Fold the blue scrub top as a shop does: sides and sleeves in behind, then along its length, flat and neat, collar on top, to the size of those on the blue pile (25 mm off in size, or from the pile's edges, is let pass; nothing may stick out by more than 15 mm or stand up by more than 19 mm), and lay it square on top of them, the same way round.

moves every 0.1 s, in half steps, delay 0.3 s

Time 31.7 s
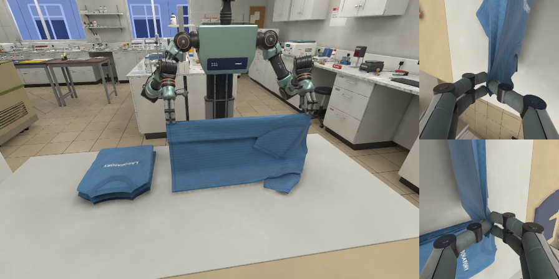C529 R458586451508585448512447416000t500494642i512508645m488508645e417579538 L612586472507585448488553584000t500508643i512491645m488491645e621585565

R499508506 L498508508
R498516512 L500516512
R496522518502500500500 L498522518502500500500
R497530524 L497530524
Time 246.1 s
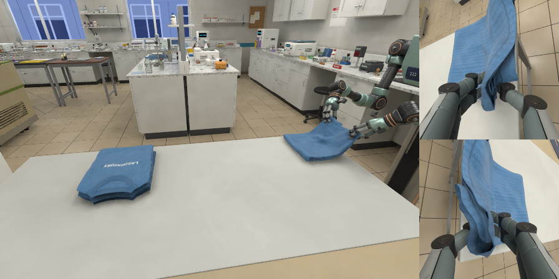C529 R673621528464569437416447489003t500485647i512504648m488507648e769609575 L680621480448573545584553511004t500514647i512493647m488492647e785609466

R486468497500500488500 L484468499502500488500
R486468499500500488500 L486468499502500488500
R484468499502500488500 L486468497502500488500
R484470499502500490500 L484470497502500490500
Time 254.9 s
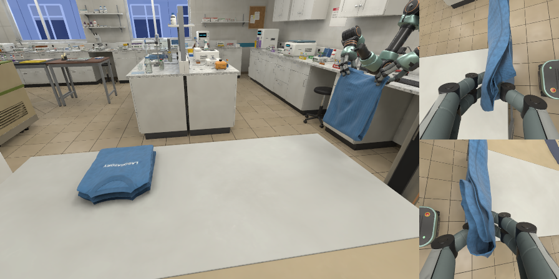C529 R683555533478576439408463487003t500485647i512504648m488507647e760555577 L691554482462580546592537512004t500514647i512494647m488492647e775555466

R504498501 L504498501
hold
hold
hold
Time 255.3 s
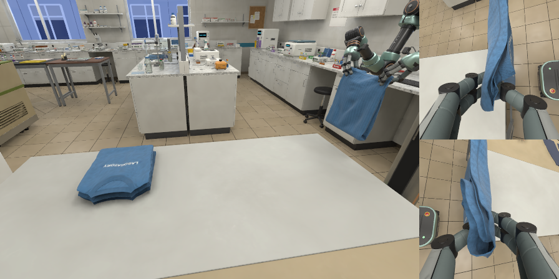C529 R687555534477575439408462488003t500485647i512504648m488507647e764557578 L694555483461579547592537513004t500514647i512494647m488492647e779556466

hold
R504498501 L504496499500500502500
R504498501
L504498499
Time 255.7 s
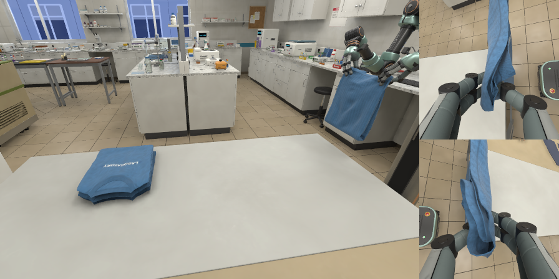C529 R687555534477575438408462488003t500485647i512504648m488507647e765557578 L694555483461579547592537513004t500514647i512494647m488492647e779556466

hold
hold
hold
hold
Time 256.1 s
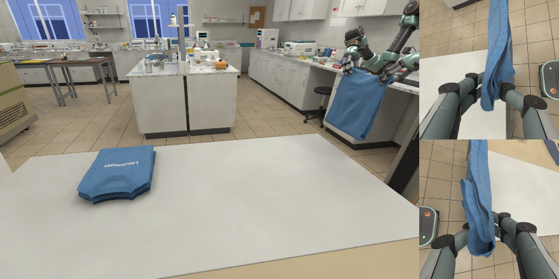C529 R687555534477575438408462488003t500485647i512504648m488507647e765557578 L694554483461579547592538513004t500514647i512494647m488492647e779556466

hold
hold
hold
hold
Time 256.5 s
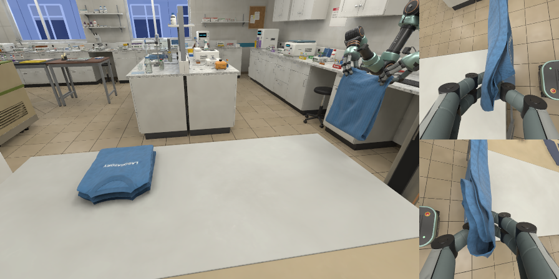C529 R687555534477575438408462488003t500485647i512504648m488507647e765557578 L694554483461579547592538513004t500514647i512494647m488492647e779556466

hold
hold
B501495504
B502486511
B504474519
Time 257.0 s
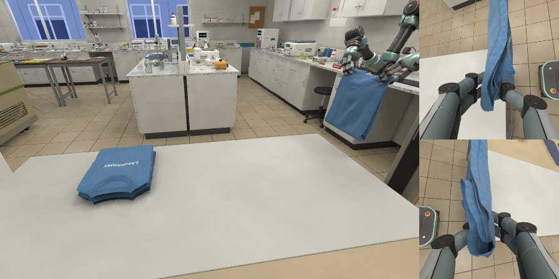C529 R687555534477575438408462488003t500485647i512504648m488507647e765557578 L694554483461579547592538513004t500514647i512494647m488492647e779556466

L500498508498500500500 B506464527
B509454534
B510447539
B512439545
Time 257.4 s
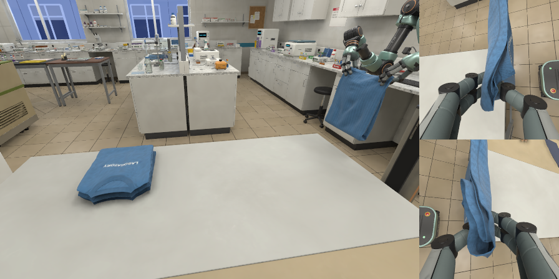C529 R685554534479576438409462484003t500485647i512504648m488507647e762557582 L694555483459579546591538516004t500514647i512494647m488492647e780556470

B513434549
B514431553
L501498503 B514429554
B514430553
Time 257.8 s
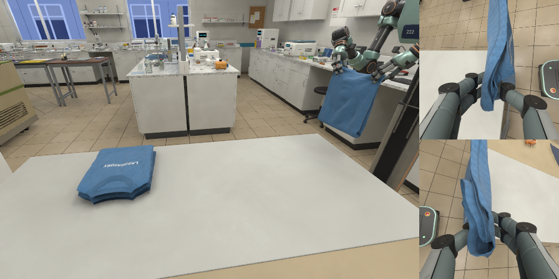C529 R677555542486575436411462474003t500485647i512504648m488507647e749557596 L692554493454579540589538526004t500514647i512494647m488492647e778556487

B514431552
B513435550
B512439547
B510446541
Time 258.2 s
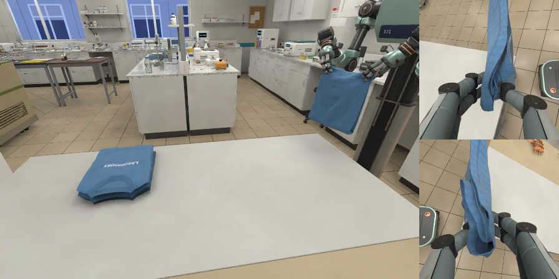C529 R665555549496575434416462461003t500485647i512504648m488507647e729557613 L687554503449579533584538539004t500514647i512494647m488492647e774556510

B509454535
B507462529
B505472521
B502483513
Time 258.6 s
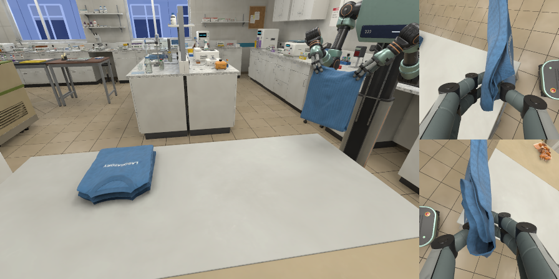C529 R654555554505575434422462451003t500485647i512504648m488506647e709557625 L682554510445580526578538550004t500514647i512494647m488492647e768556529

B501492506
B502495504
B504489508
B508479515
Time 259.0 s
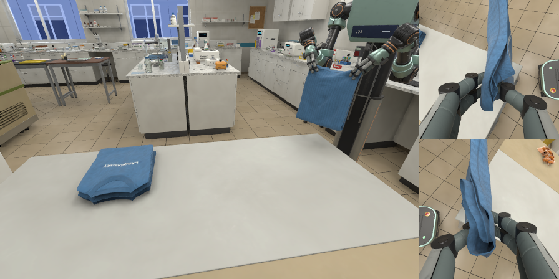C529 R650555555509575435425462446003t500485647i512504648m488506647e699557630 L680555513444580523575538554004t500514647i512494647m488492647e764556538

B511470521
B515462527
B517455532
B520448538
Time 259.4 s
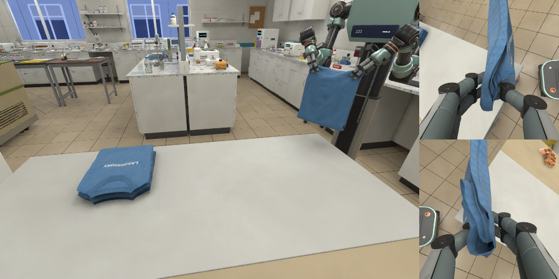C529 R649554553510576435426462444003t500485647i512504648m488506647e694557631 L680554512443579521573538556004t500514647i512494647m488492647e762556541

B522443543
B524440546
B526437547
B528433549
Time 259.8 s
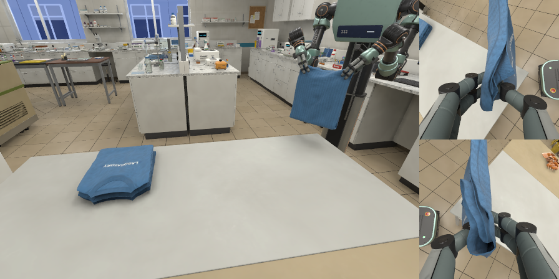C529 R635555554516575436432462437003t500485647i512504648m488506647e676557635 L671554517441579516568538563004t500514647i512494647m488492647e751556551

B528431551
B528431552
B528431552
B528432551
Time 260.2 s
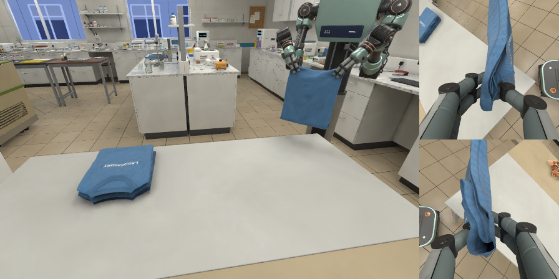C529 R620554551525575439441462429003t500485647i512504648m488506647e649557637 L660554519440579507559538572004t500514647i512494647m488492647e735556564

B527435549
B525439545
B523443542
B520448538
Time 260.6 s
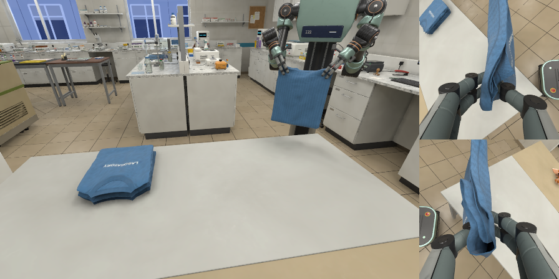C529 R603555546534575443452462421003t500485647i512504648m488506647e620557635 L647554520439579498548538579004t500514647i512494647m488492647e715556575

B517455534
B514462528
B512469523
B509477517
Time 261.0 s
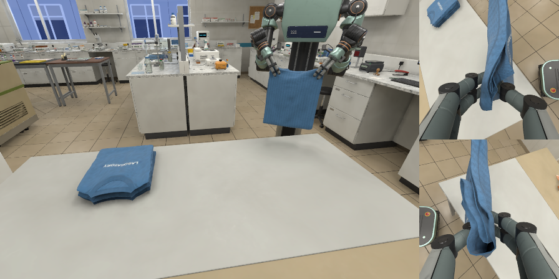C529 R589555540540575448462462416003t500485647i512504648m488506647e595557630 L636555519440580491538538584004t500514647i512494647m488492647e697556582

B506485511
hold
B501497501
R507496504499500502500 B501495501
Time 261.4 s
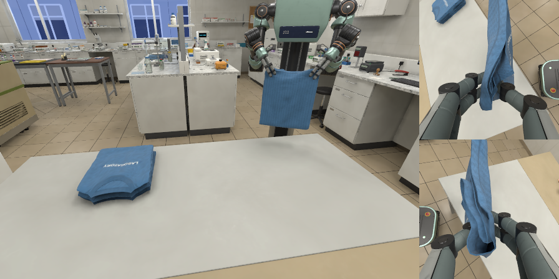C529 R583555536543575450467462414003t500485647i512504648m488506647e582557626 L631554519441580488533538587004t500513647i512494647m488492647e687556586

B502489503
B503484504
B504480505
B505475506
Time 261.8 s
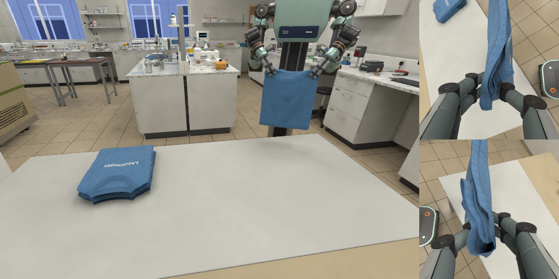C529 R583554536543576450468461414003t500485647i512504648m488506647e580557626 L632554519440579487532538587004t500513647i512494647m488492647e685556586

B506471507
B507467508
B508463510
B509459511
